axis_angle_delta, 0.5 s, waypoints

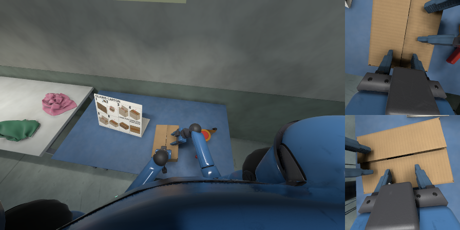R 418 -84 122, 16 59 -79, 96 -27 0, 65. L 340 -12 128, 40 -12 -91, -27 -96 1, 52. Base. Head -12 56. Camera 98 -14 931, 55 -12 -83, -21 -98 0

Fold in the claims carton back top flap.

right position: -0.2 -0.5 -0.2; rotation: -0.28 0.30 -0.91 2.6; gripper: 6.5
left position: 0.0 -0.1 -1.4; rotation: -0.47 0.86 -0.19 0.5; gripper: 5.1
base: 0.0 0.0 0.0
